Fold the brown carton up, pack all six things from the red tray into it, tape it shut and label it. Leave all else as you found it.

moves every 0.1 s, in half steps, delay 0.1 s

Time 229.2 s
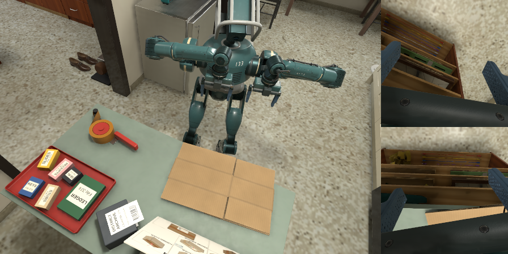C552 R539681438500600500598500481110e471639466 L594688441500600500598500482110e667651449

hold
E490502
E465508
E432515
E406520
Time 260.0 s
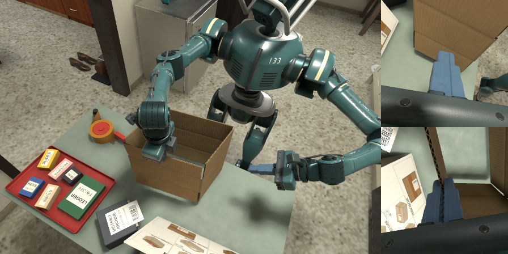C552 R489650338503599510531490595003e491615405 L559657336419553526531500595000e669639356

R495530490492500503500
R500522503493500502500
R502518507494500500500
R503518506493500502534
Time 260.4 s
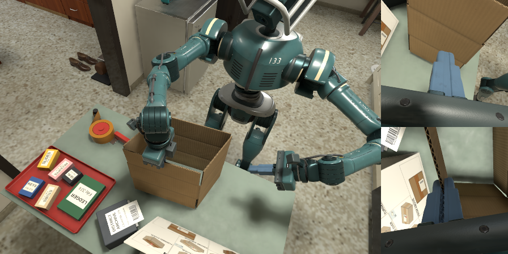C552 R488656336501600503531497595003e486619407 L559657336419553526531500595000e669639356

R503512503
R500504503
hold
hold
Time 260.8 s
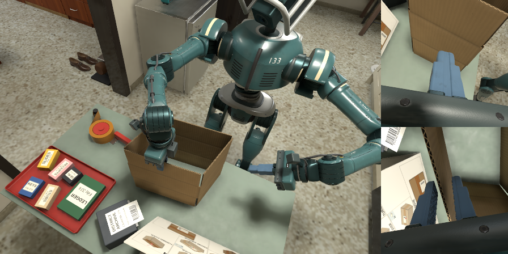C552 R489658337499600500531500595026e482622409 L559657336419553526531500595000e669639356

hold
R500494500
R500460500
R499428501501504499540
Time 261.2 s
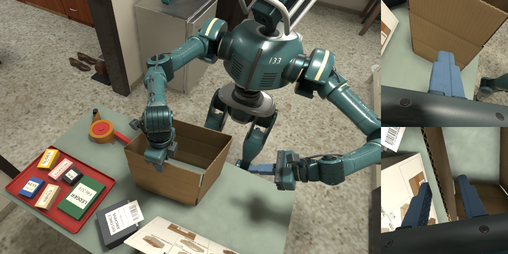C552 R489658337500600500531500595037e482622409 L559657336419553526531500595000e669639356

R492440515503528494540
R480474528505552488540
R472490534506560487540e467498522
R473492533506562487540e463490529
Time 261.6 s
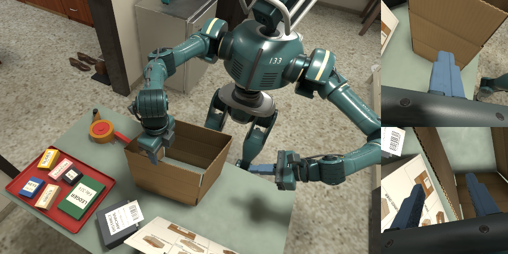C552 R487647340504600501550497587060e483616410 L559657336419553526531500595000e669639356

R476488532506562487540e463490532
R476488532508562485532e465492533
R475490531508562485500e465496536
R475490531506562487500 L493500499
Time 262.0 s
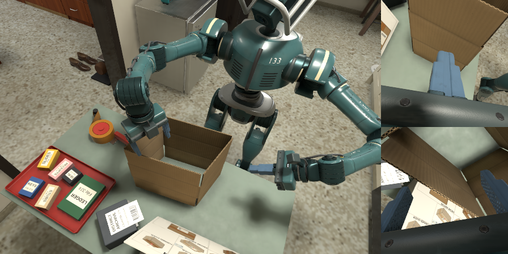C552 R481644347515599502583487554096e474615417 L559657336419553526531500595000e669639356

R475488531506564487500 L459500501
R475490531508564485500 L421500501
R473500527508562485500 L402500501
R474512525508560485500 L408498501
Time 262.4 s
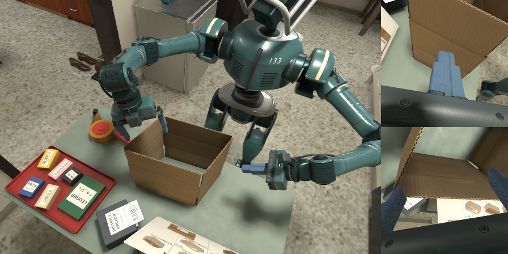C552 R475642354524597496597476507110e466616426 L550657336419553526531500595000e662640352

R484526518507546490500 L445498501
R495536509503530494500e479516529
R500542503503514497500e487514521
R500538500501504499500e493520510
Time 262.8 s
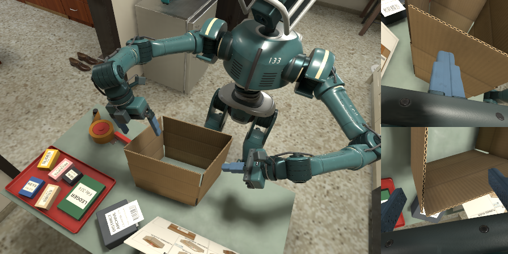C552 R471648358529595491591470472110e460620433 L537657336419553526531500595000e651640348

R499526499
hold
hold
hold
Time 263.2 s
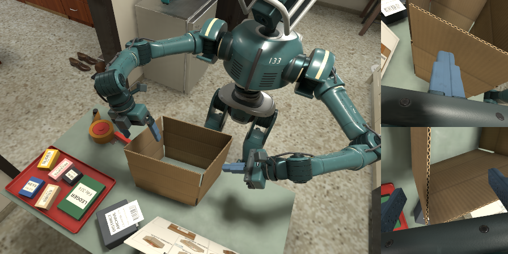C552 R471653358529595491590469470110e459623435 L537657336419553526531500595000e651640349

R535500488 L486500506
R565500478 L471500511
R561502480500498500500 L464500513
R545502486 L461502513
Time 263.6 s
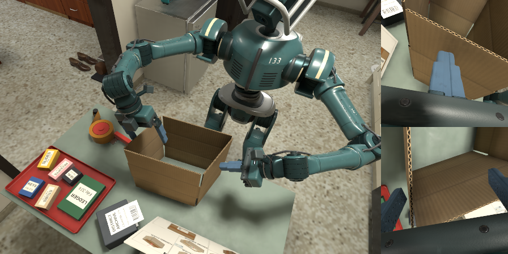C552 R479653355529595491590469471110e461624432 L534657338419553526531500595000e649640348

R536506490 L458506514
R536510490 L458510514
R538514488 L461514513
R536520487 L467520513e476500497
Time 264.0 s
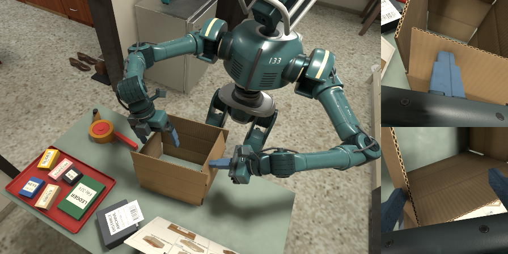C552 R487654353529595491591470471110e463624429 L526658340419553526531500595000e642640347

R532524488 L472528510
R532528491 L479532508
R531530490e505510491 L488538505499500499500
R526534489501500501500e507504490 L493544502
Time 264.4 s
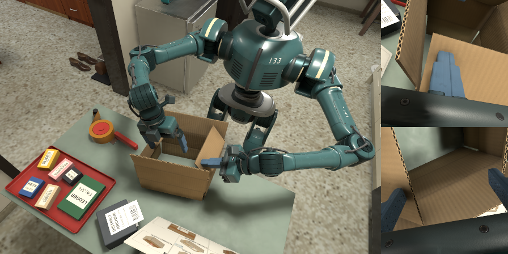C552 R494659351528595491591470471110e464627427 L520661342419552526531500595000e637641346

R523542489505500515500 L499548501
R522552490510500528500 L503550500
R519556490510498531500 L507552501
R515556489510498525500 L510552501
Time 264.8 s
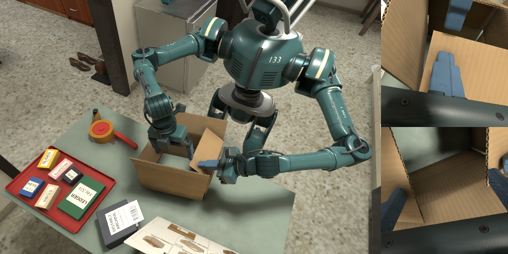C552 R498666350515599495594484469110e467626423 L519665342417550525530502595000e637643347

R508550491507500517500 L507548501
R502542491503498508500
R500528494 L502530504
hold
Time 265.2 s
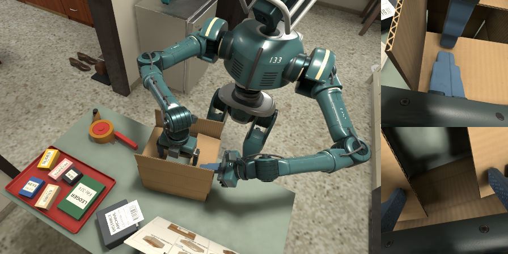C552 R500674349499600500595501469110e472627418 L520671342418552526530501595000e637646347

R499500501499500499500
hold
hold
L538484497502498504540
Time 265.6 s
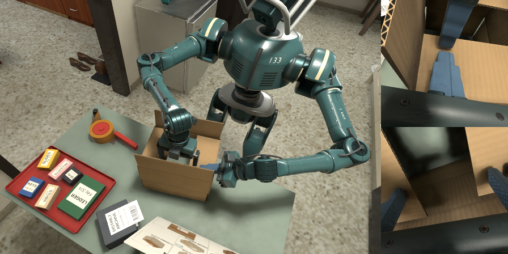C552 R500675349499600500595501470110e472627418 L520671342419552526530500595000e637646347

L574464502502496510540
L579462528499496513540
L567470560499496513536
L559476575502496513500
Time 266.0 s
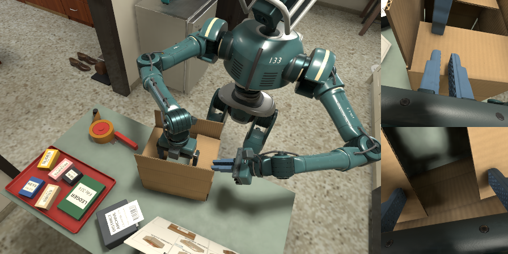C552 R500674349500600500595500470110e472627418 L532665345415547524528502596017e652645350

L557478581502496513500
L551480584501496514500
L538484586501496514500
L503490575501496511500
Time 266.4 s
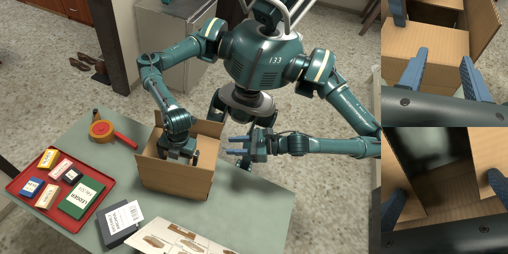C552 R500674349500600500595500470110e472627418 L545660362410538520524504597044e669643357

L468496563501498511500
L437496549502498513500e439542475
L415496531502496513460e412572475
L428496514502496510460e424560486
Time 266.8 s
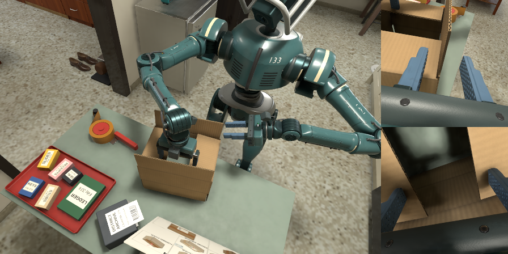C552 R500674349500600500595500470110e472627418 L540659377406530518521506598044e665646355

L466498502502498504461e467526495
Le493504499
R499504499
hold
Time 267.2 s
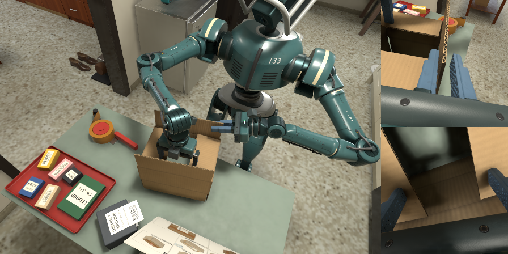C552 R500674349500600500595500470110e472627418 L530658379405526517519506598012e655654353

hold
L498504493514500496500
L496506480541500491500
L494508471557500487500e498488496
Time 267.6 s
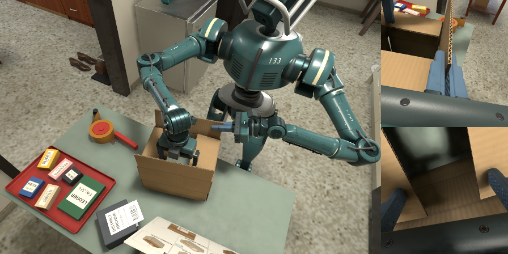C552 R500674349500600500595500470110e472627418 L530658378405526518519502598003e655653353

L494514468564500485500e496520504
L495518466567498485500e492540512
L495524466570498485500e491544513
R499484499497498500500 L496530469570498485500e489542515
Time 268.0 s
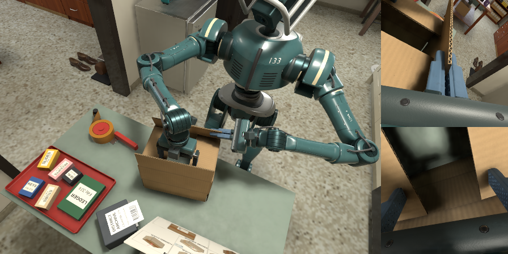C552 R500675349500600500595500469110e472627418 L529659372408523531518457588003e654655354

R498436496490496502500 L497534473570496485500e489540515
R500396494486492504500 L496536478569496484500e488540516
R499384489485492505500 L498538482567498485500e487540518
R496398469485492505500 L498536487557498487500
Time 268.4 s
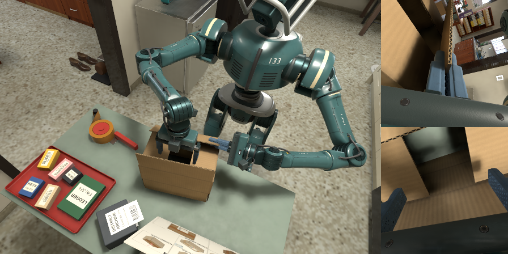C552 R500662348498600493596500473110e471621419 L528664366409514540511417554003e651664356

R492434428483492504500 L498524493529498491500
R491480406483494504500 L500512497
R492536423483494504500e526512475
R497564462486494504500
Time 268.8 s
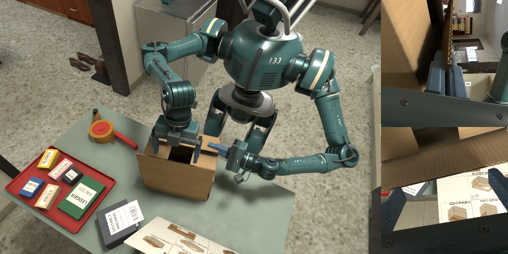C552 R499647335496598481598500478110e478614414 L527668364410508543507405531003e650668358

R502540510492496503500
R505510539
R508500545
R509504543
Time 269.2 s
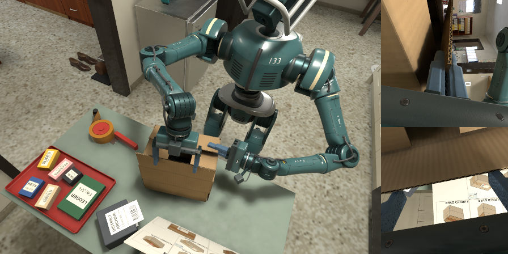C552 R499655334495597474598500481110e474618416 L527668364410508543507405531003e650668358

R508508545
R510516546
R510526549
R511536548 L500504497492498500500
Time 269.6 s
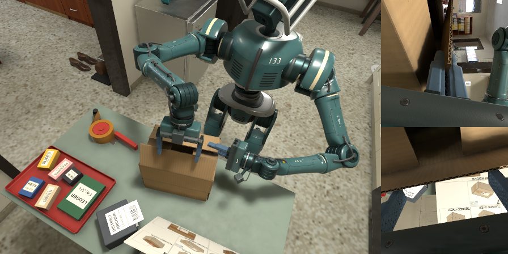C552 R501656344495596474598500480110e468620422 L527668364410508543507405530003e650668358

R508546542e477514528 L500494500471498506500
R505552534 L502484504452498508500
R503554524 L503482508445498510500
R502550515 L502484510445498510500
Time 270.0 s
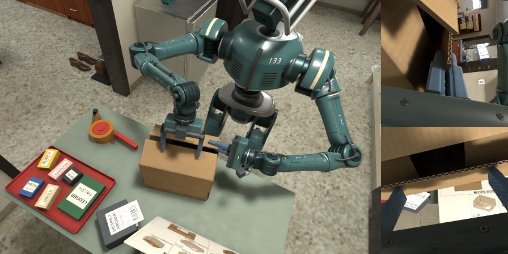C552 R503664353495596473598500481110e463623429 L528665366410512541510413548003e651665357

R500540508 L503486511449500508500
R500528503 L502492510461500508500
L502498504478500504500
hold
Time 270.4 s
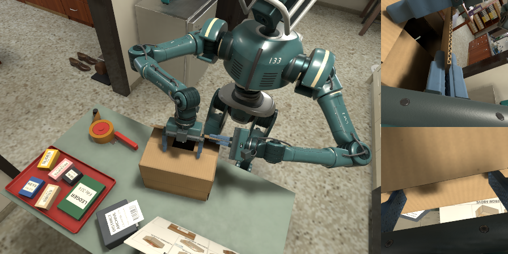C552 R503671355495596474598500481110e462627430 L528661369408519535515436575003e653660355

R499506499
hold
L500506497499500499527
hold
L511506497499500499537
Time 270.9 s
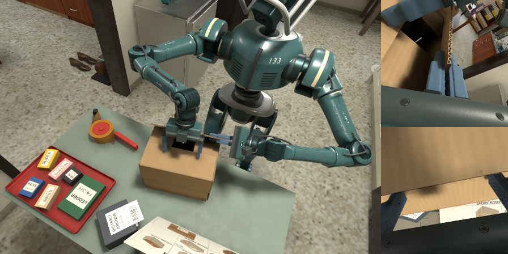C552 R503672355495596474598500481110e462627430 L528661369408520535516438577003e653659355

L543500491
R499486499501502499460 L572498486496500502540
R499442499501502499460 L577498489490500502540
R487408502500500500460 L560488487479502503540
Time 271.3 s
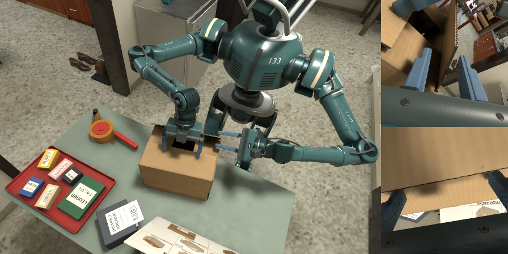C552 R503671355495597475598500481108e462626430 L537662367408520534515439578039e662659358

R458410508500498500460 L527466473465502503540
R426432514500496500465 L499452462455502502540
R400464518501490501500e474486549 L486448458452504503540
R392488521504480501500e474498549 L475454464452504503535
